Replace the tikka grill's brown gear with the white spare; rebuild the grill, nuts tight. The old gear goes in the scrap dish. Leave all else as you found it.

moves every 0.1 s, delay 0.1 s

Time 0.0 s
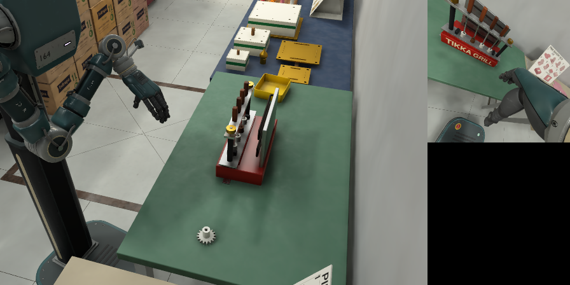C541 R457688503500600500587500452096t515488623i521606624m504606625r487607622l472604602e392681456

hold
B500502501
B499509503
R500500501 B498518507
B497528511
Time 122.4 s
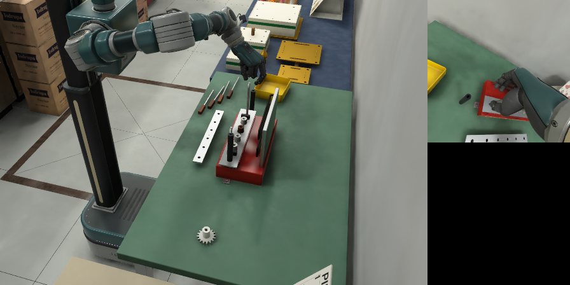C541 R539684547503600499584497447030t515524624i524570626m506569625r490539565l479539558e479617491

R483478443499509501500
R482486441499509501500r500500501
R482493440500508501500
R482497440500508500500
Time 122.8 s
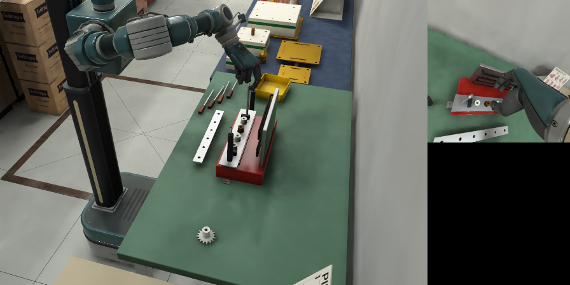C541 R531675519502600499576498435030t515524624i524570626m506569625r490540566l479539559e461613470

R481500440500508500500
R481502440499508501500e461508468
R482503440499508501500e460509471
R483506442499508501500
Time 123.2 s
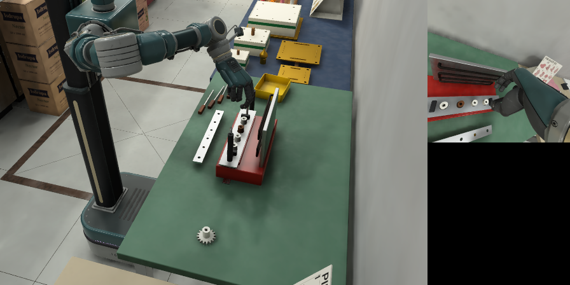C541 R523676493501600499568498427030t515524624i524570626m506569625r490540566l479539560e445617456

R485515452500507501500
R489524466500505500500
R495530483
R498531496
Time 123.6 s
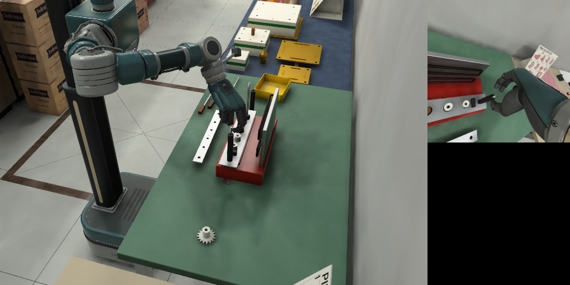C541 R519685477501600500563499422030t515524624i524570626m506569625r490540566l479539560e436624449

R499529502
R499524502
R499514501
hold
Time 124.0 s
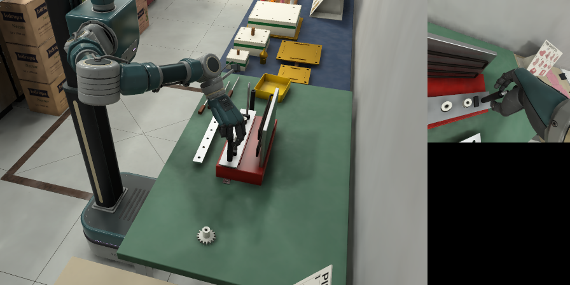C541 R519695477501600499563499422030t515524624i524570626m506569625r490540566l479539560e437627449

hold
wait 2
R500500502500501500500t500502500i500497500m500498500
R499500502500502501500t500504500i500495500m500495500
R499500502i500494500
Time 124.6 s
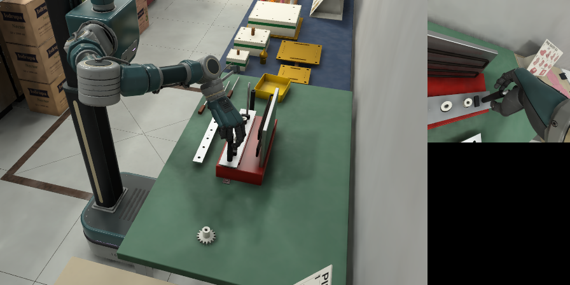C541 R519695477501600499562499422029t515525624i524569626m506569625r490540566l479539560e438628449

R499499502500500500500t500504500i500494500m500495500
Rt500503500i500494500m500495500
Rt500503500i500494500m500495500
Rt499503500i500494500m500495500
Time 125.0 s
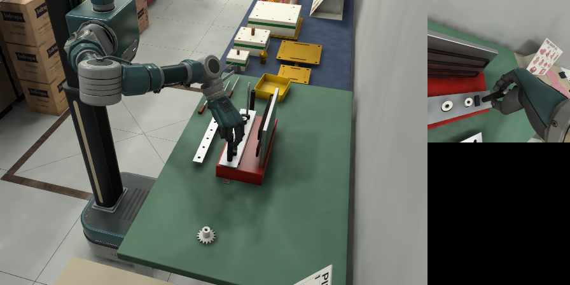C541 R519695478500600499562499421018t516529624i524561626m506562625r490540566l479539560e438628449

R500498501t499504500i500494500m500495500
R499490501t500504500i500498499m501500500e498495501
R499478501t501503499i499497499m500498499e495490501
R499464502t501509497i499496498m500496497r500500498l500501498e492486501
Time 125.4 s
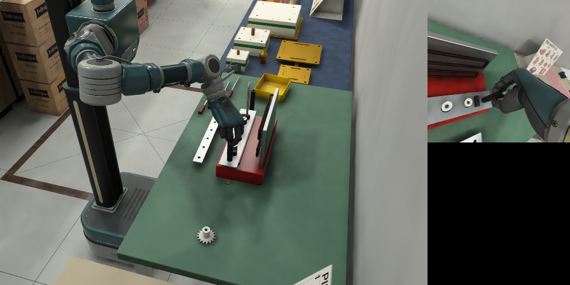C541 R519694477500600500562500421011t515531625i524556626m506559626r490540566l479539560e438627449

R499453502500499500500t501513495i498493497m499492496r500500497l501500497e491484502
R499449501t501513496r500500497l501501497e491483503
R500448501t501513496i498493497r500500497l501501497
R500448502i499493498r500500497
